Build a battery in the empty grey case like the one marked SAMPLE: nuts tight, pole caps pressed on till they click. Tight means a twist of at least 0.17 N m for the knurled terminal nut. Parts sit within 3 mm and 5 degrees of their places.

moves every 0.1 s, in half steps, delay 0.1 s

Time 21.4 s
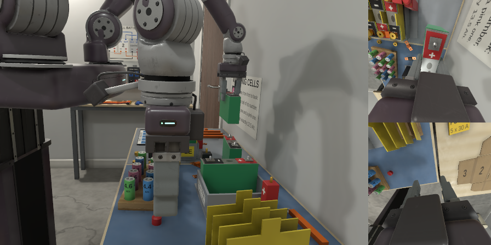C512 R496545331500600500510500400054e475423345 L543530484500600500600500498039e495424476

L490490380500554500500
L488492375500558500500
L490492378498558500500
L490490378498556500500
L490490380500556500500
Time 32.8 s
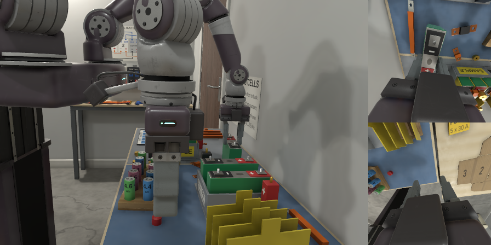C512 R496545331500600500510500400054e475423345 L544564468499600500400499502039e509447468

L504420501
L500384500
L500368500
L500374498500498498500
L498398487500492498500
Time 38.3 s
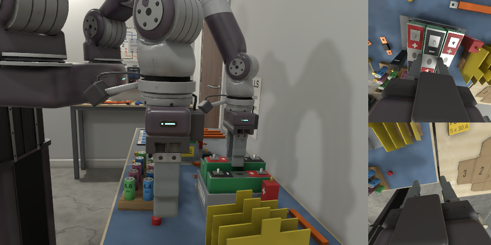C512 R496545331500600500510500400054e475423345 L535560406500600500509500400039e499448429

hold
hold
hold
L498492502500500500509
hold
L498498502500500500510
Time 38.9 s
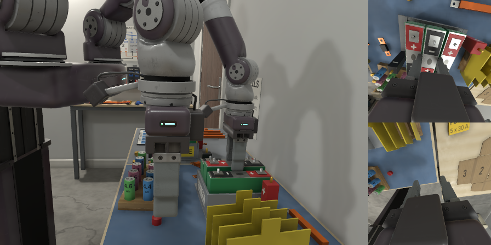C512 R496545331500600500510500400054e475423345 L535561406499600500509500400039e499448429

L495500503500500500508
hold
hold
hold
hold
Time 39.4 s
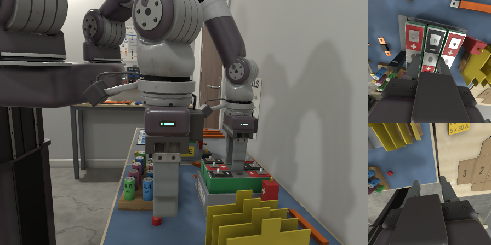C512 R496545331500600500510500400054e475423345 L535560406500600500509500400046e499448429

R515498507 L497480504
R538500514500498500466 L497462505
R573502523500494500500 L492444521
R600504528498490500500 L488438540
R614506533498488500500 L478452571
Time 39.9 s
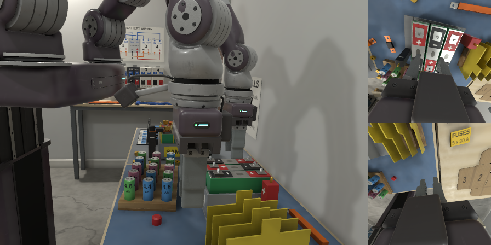C512 R511546334499600500514500401020e483427349 L534550411500600500509500400046e496438433

R617508536500490498500 L468474600
R607514534500490498500 L463488615
R586520528500492498500 L459492620
R552524517501494496500 L459494620
R523524507 L459496620
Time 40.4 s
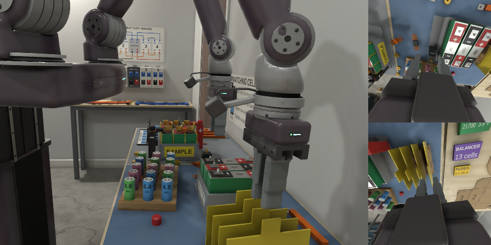C512 R536551342499600500522500402020e496438354 L525546440500600499509499400046e494428450

R505514503 L457496620
R500504502 L457496622
R498498502500500500500 L459496622
R498498500 L461496621
R500498500 L460496618
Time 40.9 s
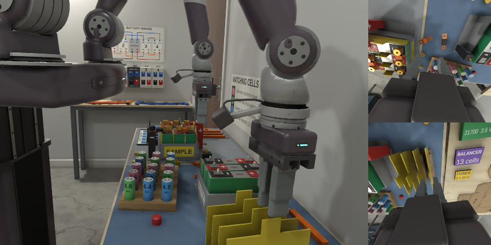C512 R537553342500600500522500402020e497440354 L515545472500600499509499400046e490423471

L460496616
L464496609
L469496592
L477496565
L484498540
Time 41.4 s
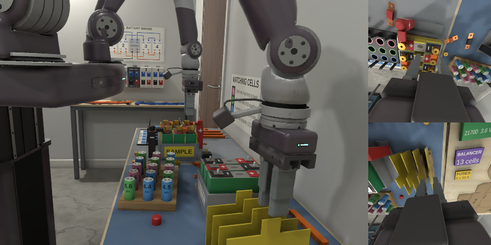C512 R537553342500600500522500402020e497440354 L506545498500600499509499400046e485422488

L492500519
hold
hold
hold
hold
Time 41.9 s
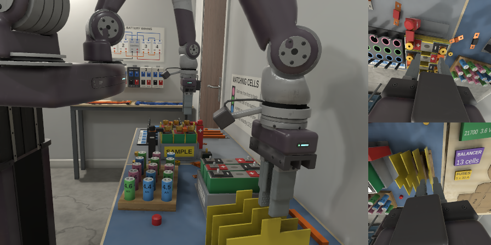C512 R537553342500600500522500402020e497440354 L506545500499600500509500400046e484423490

hold
R498498502
L498498498
hold
hold
hold
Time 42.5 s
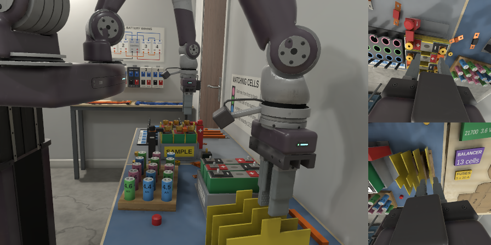C512 R537553342500600500522500402020e497440354 L506545500499600500509500400046e484422489

R498508498
R499518494
R499530494500502500500
R498536498
R498530500
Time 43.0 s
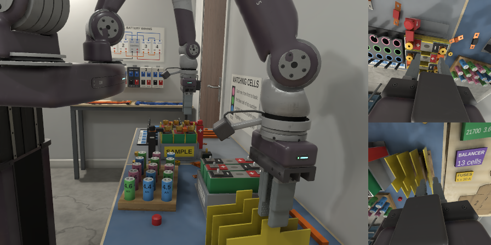C512 R538559341499600500521500402020e499445353 L506545500499600500509500400046e484422489

R498518500
R498508500
hold
hold
R498498500500500498480
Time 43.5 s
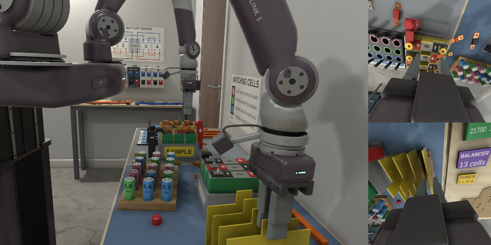C512 R538562341500600500521500402020e500447353 L506545500499600500509500400046e484422489

hold
hold
hold
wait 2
R500480500
R500462500
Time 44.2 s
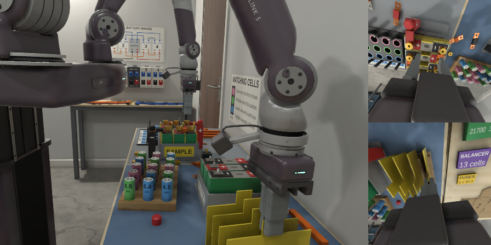C512 R538560341500600500521500402002e500446353 L506545500499600500509500400046e484422489

R498446500
R498430500
R498406500
R500388502
R497392514
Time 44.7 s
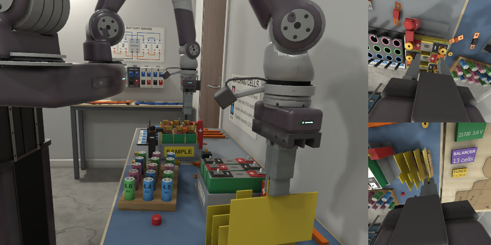C512 R538539341501600500521500402002e492431355 L506545500499600500509500400046e484422489

R496408530
R494438562500502502500
R494466593500504502500
R492486613500504500500
R489496624502506500500
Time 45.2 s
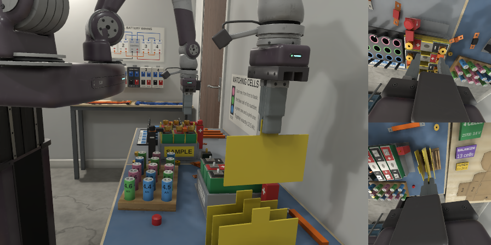C512 R537524360500600499519499402002e486420367 L506545500499600500509500400046e484423489

R489500626502506500500
R488500628502504500500
R489498626502504500500
R490498629502506500500
R491500627502506498500
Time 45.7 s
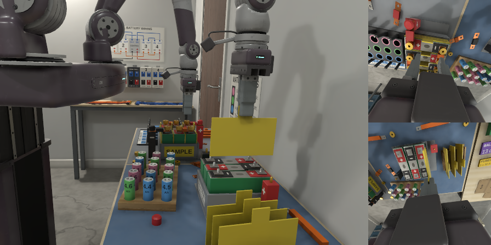C512 R535524395500600499514499401002e485421384 L506545500499600500509500400046e484422489

R489502624502504498500
R490508610502504500500
R491516594502504500500
R494522560
R497522526
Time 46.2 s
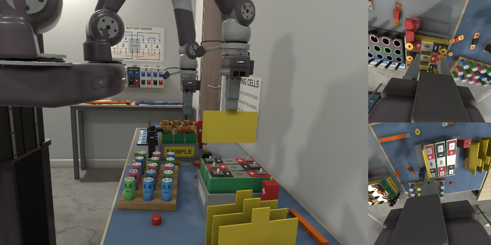C512 R533528422500600499510499401002e486426399 L506545500499600500509500400046e484422489

R499514506
hold
hold
R496498499
hold
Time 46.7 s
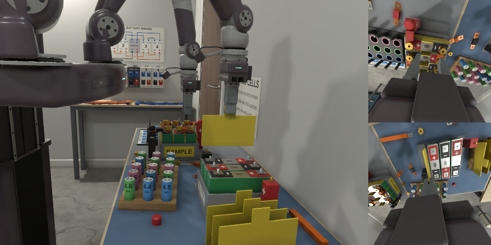C512 R533530423500600500510500401002e486427399 L506545500499600500509500400046e484422489

hold
hold
hold
R498498498
R499498496
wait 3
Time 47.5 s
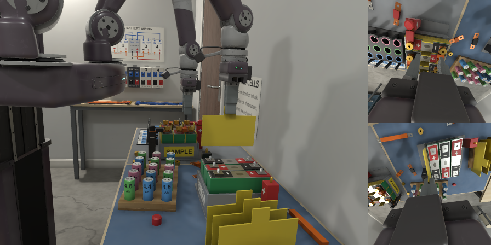C512 R533530423500600500510500401002e486427399 L506545500499600500509500400046e484422489

R498512498500502500500
R500528498
R501546496
R499558496
R499556496502500498500
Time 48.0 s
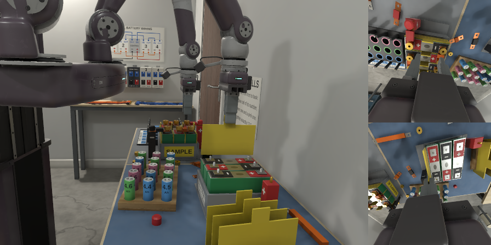C512 R533539422499600499509499400002e490433401 L506545500499600500509500400046e484422489

R497550495
R496536497
R496524497
R498510498
R498502498
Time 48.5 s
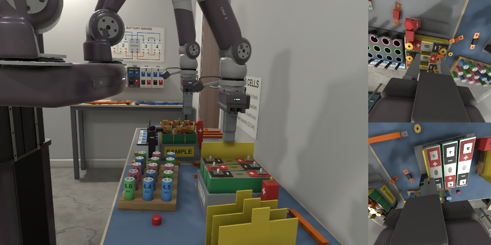C512 R533549422500600500509500400002e493439402 L506545500499600500509500400046e484422489

hold
hold
R498508498
R498522498
R496536497
R498544500
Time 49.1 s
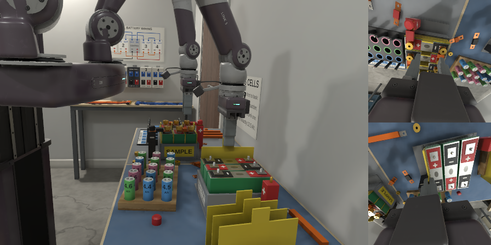C512 R533554422500600500509500400002e494443403 L506545500499600500509500400046e484422489

R498536500
R496522497
R496508497
hold
hold
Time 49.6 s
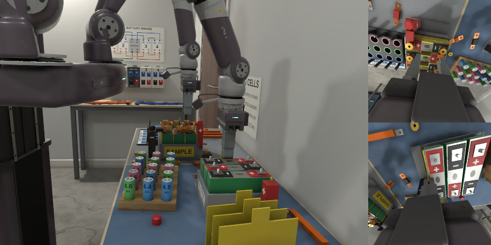C512 R533560422500600500509500400002e496447403 L506545500499600500509500400046e484422489

R498498498500500500513
hold
hold
hold
R498498500
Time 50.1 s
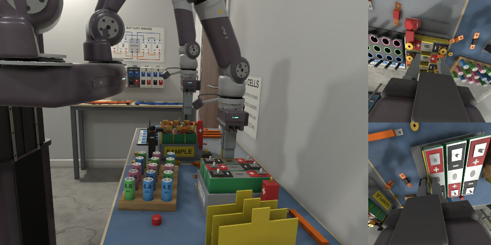C512 R533560422500600500509500400015e496447403 L506545500499600500509500400046e484422489

hold
hold
hold
R498480498
R498460491500500500505
R497446475
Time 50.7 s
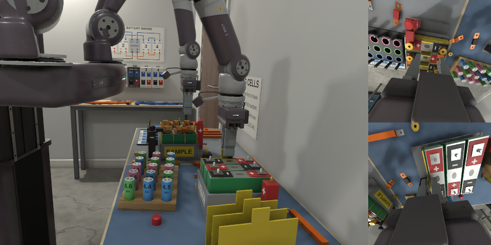C512 R534556422500600500509500400017e495444403 L506545500499600500509500400046e484422489

R498444451500498500500
R498460418500494500500
R497482391500492500500
R498494379500492500500
R499498375498494500500
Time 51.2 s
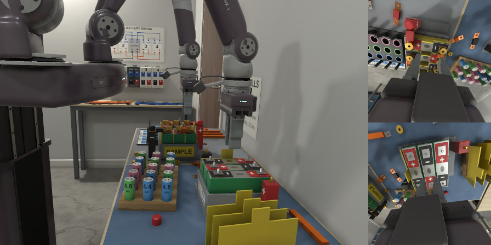C512 R533547399500600501514501401020e493434388 L506545500499600500509500400046e484422489

R497498371498492502500
R497500373498492502500
R497508385498494500500
R495516405498494500500
R496522440
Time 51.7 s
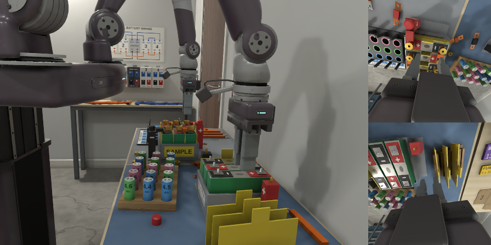C512 R533549368500600501521501402020e495434369 L506545500499600500509500400046e484422489

R499524473498498500500
R500514492
R498504498
hold
hold
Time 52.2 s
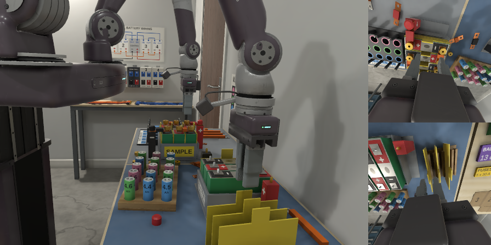C512 R533552365500600500521500402020e496436367 L506545500499600500509500400046e484422489

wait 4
R498498502
hold
hold
hold
R498508500
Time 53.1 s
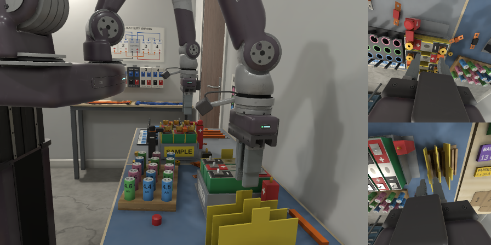C512 R533552365500600500521500402020e496436368 L506545500499600500509500400046e484422489

R498520500
R498532500
R496538499
R496530499
R498520500
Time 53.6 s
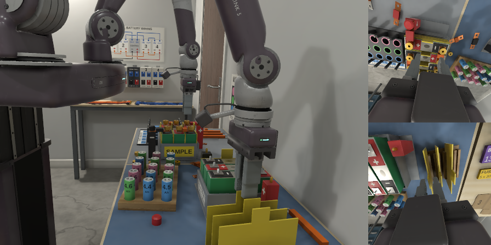C512 R533560365500600500521500402020e499442367 L506545500499600500509500400046e484422489

hold
hold
R498498498500500500480
hold
hold
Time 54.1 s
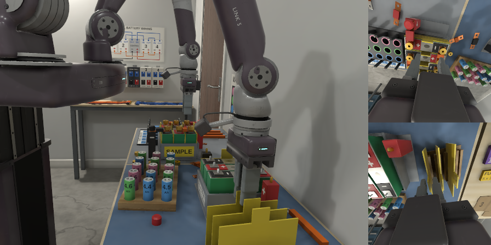C512 R533562365500600500521500402002e500444367 L506545500499600500509500400046e484422489

hold
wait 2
R498484500
R498466500
R498450500
R498438500
